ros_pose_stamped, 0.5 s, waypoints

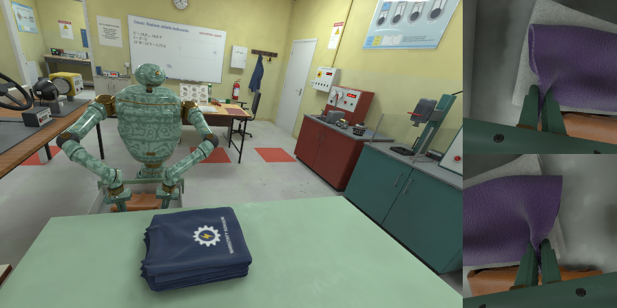R 538 -103 692, 8 17 -98, 0 -98 -17, 6. L 535 93 691, 9 -17 -98, 1 -98 17, 7. Base. Camera 1453 128 1459, -87 28 -41, 25 96 13
right_pose: {position: {x: 0.5382, y: -0.1035, z: 0.6916}, orientation: {x: -0.995, y: 0.004, z: -0.042, w: 0.087}}
right_gripper: {position: 0.0063}
left_pose: {position: {x: 0.5346, y: 0.0935, z: 0.6908}, orientation: {x: 0.995, y: 0.010, z: 0.045, w: 0.086}}
left_gripper: {position: 0.0066}
base: {forward: 0.0000, left: 0.0000, turn_left: 0.000}

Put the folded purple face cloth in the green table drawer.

right_pose: {position: {x: 0.5418, y: -0.1026, z: 0.6831}, orientation: {x: -0.995, y: 0.005, z: -0.043, w: 0.088}}
right_gripper: {position: 0.0042}
left_pose: {position: {x: 0.5373, y: 0.0935, z: 0.6814}, orientation: {x: 0.995, y: 0.009, z: 0.045, w: 0.087}}
left_gripper: {position: 0.0067}
base: {forward: 0.0000, left: -0.0002, turn_left: 0.000}
